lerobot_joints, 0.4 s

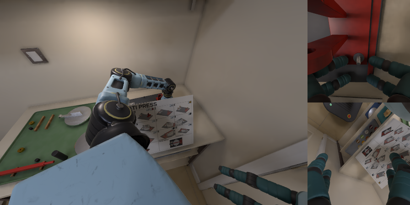R joints 142 45 -105 138 -46 58 144, 263 -25 1157, 1 39 -92, -48 81 34, 112, tips 19 -66 131, 19 66 131, -19 66 131, -19 -66 131. L joints 57 74 -80 81 -96 67 -5, 441 483 830, 0 0 -100, 98 -22 0, 31, tips 19 23 109, 19 -24 109, -19 -22 109, -19 22 109. Torso joints 736. Base. Head 60 46. Camera 93 71 1438, 35 60 -72, 87 -50 0
{"right_j1.pos": 142.3, "right_j2.pos": 45.4, "right_j3.pos": -105.2, "right_j4.pos": 137.6, "right_j5.pos": -46.0, "right_j6.pos": 58.4, "right_j7.pos": 144.4, "right_grip.pos": 100, "right_thumb_x.pos": 18.6, "right_thumb_y.pos": -66.0, "right_thumb_z.pos": 131.1, "right_index_x.pos": 18.6, "right_index_y.pos": 65.8, "right_index_z.pos": 131.2, "right_middle_x.pos": -18.6, "right_middle_y.pos": 65.8, "right_middle_z.pos": 131.2, "right_ring_x.pos": -18.6, "right_ring_y.pos": -65.9, "right_ring_z.pos": 131.1, "left_j1.pos": 57.2, "left_j2.pos": 73.9, "left_j3.pos": -80.3, "left_j4.pos": 81.2, "left_j5.pos": -95.8, "left_j6.pos": 66.9, "left_j7.pos": -4.7, "left_grip.pos": 28, "left_thumb_x.pos": 18.6, "left_thumb_y.pos": 23.1, "left_thumb_z.pos": 108.8, "left_index_x.pos": 18.6, "left_index_y.pos": -24.1, "left_index_z.pos": 108.6, "left_middle_x.pos": -18.6, "left_middle_y.pos": -21.6, "left_middle_z.pos": 108.9, "left_ring_x.pos": -18.6, "left_ring_y.pos": 21.6, "left_ring_z.pos": 109.2, "t1.pos": 736.2, "forward.pos": 0.0, "left.pos": 0.0, "turn_left.pos": 0.0, "pan.pos": 60.0, "tilt.pos": 45.7}

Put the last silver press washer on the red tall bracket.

{"right_j1.pos": 142.3, "right_j2.pos": 45.4, "right_j3.pos": -105.2, "right_j4.pos": 137.6, "right_j5.pos": -46.0, "right_j6.pos": 58.4, "right_j7.pos": 144.5, "right_grip.pos": 100, "right_thumb_x.pos": 18.6, "right_thumb_y.pos": -65.8, "right_thumb_z.pos": 131.2, "right_index_x.pos": 18.6, "right_index_y.pos": 65.7, "right_index_z.pos": 131.2, "right_middle_x.pos": -18.6, "right_middle_y.pos": 65.7, "right_middle_z.pos": 131.2, "right_ring_x.pos": -18.6, "right_ring_y.pos": -65.7, "right_ring_z.pos": 131.2, "left_j1.pos": 58.5, "left_j2.pos": 75.3, "left_j3.pos": -79.4, "left_j4.pos": 83.2, "left_j5.pos": -95.6, "left_j6.pos": 69.2, "left_j7.pos": -4.3, "left_grip.pos": 24, "left_thumb_x.pos": 18.6, "left_thumb_y.pos": 21.7, "left_thumb_z.pos": 108.9, "left_index_x.pos": 18.6, "left_index_y.pos": -21.4, "left_index_z.pos": 109.1, "left_middle_x.pos": -18.6, "left_middle_y.pos": -21.9, "left_middle_z.pos": 108.8, "left_ring_x.pos": -18.6, "left_ring_y.pos": 21.6, "left_ring_z.pos": 109.1, "t1.pos": 736.3, "forward.pos": 0.0, "left.pos": 0.0, "turn_left.pos": 0.0, "pan.pos": 60.0, "tilt.pos": 45.7}
